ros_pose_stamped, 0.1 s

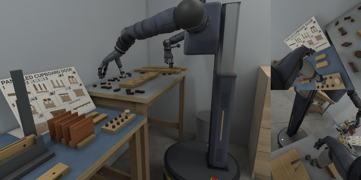R 255 -332 915, 0 0 -100, -26 97 0, 44, tips 16 17 125, 23 76 125, 7 77 125, -10 40 66, -21 39 59. L 470 384 972, 0 0 -100, -100 0 0, 96, tips 15 12 123, 21 -106 124, 4 -106 125, -13 -107 122, -28 -104 102. Base. Camera 92 1173 1133, 30 -91 -27, -95 -30 -5
right_pose: {position: {x: 0.2548, y: -0.3318, z: 0.9150}, orientation: {x: -0.131, y: 0.991, z: 0.002, w: 0.000}}
right_gripper: {position: 0.0440}
right_thumb: {thumb_x: 0.0155, thumb_y: 0.0174, thumb_z: 0.1247}
right_index: {index_x: 0.0234, index_y: 0.0761, index_z: 0.1254}
right_middle: {middle_x: 0.0068, middle_y: 0.0767, middle_z: 0.1250}
right_ring: {ring_x: -0.0100, ring_y: 0.0397, ring_z: 0.0662}
right_little: {little_x: -0.0213, little_y: 0.0391, little_z: 0.0592}
left_pose: {position: {x: 0.4696, y: 0.3839, z: 0.9715}, orientation: {x: 0.707, y: -0.707, z: 0.000, w: 0.000}}
left_gripper: {position: 0.0960}
left_thumb: {thumb_x: 0.0151, thumb_y: 0.0120, thumb_z: 0.1231}
left_index: {index_x: 0.0211, index_y: -0.1057, index_z: 0.1242}
left_middle: {middle_x: 0.0040, middle_y: -0.1062, middle_z: 0.1253}
left_ring: {ring_x: -0.0125, ring_y: -0.1069, ring_z: 0.1215}
left_little: {little_x: -0.0281, little_y: -0.1044, little_z: 0.1022}
base: {forward: 0.0000, left: 0.0000, turn_left: 0.000}

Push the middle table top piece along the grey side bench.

right_pose: {position: {x: 0.2545, y: -0.3318, z: 0.9153}, orientation: {x: -0.130, y: 0.991, z: 0.002, w: 0.000}}
right_gripper: {position: 0.0438}
right_thumb: {thumb_x: 0.0156, thumb_y: 0.0175, thumb_z: 0.1247}
right_index: {index_x: 0.0235, index_y: 0.0767, index_z: 0.1256}
right_middle: {middle_x: 0.0068, middle_y: 0.0771, middle_z: 0.1254}
right_ring: {ring_x: -0.0100, ring_y: 0.0398, ring_z: 0.0662}
right_little: {little_x: -0.0210, little_y: 0.0390, little_z: 0.0592}
left_pose: {position: {x: 0.4696, y: 0.3841, z: 0.9716}, orientation: {x: 0.707, y: -0.707, z: 0.000, w: 0.000}}
base: {forward: -0.0001, left: 0.0000, turn_left: 0.000}
